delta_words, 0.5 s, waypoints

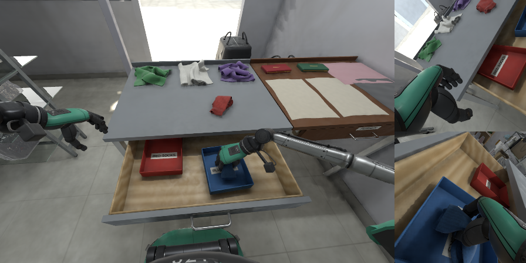R 128 559 256, -1 100 -1, -100 -1 -10, 10, tips 16 33 125, 21 59 125, 4 57 126, -13 52 122, -28 53 110. L -326 362 265, 0 100 0, -42 0 -91, 60, tips 15 -10 125, 21 -84 125, 4 -84 125, -12 -85 121, -28 -87 109. Base. Head -5 42. Camera 1265, 1 77 63, 100 -1 0

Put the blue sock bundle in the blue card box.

R down 3 open 81t499462499i500541500m500547498r500547500l499544496 L open 1t500500500i500500500m500500500r500500500l500500500 B500500500 E500501
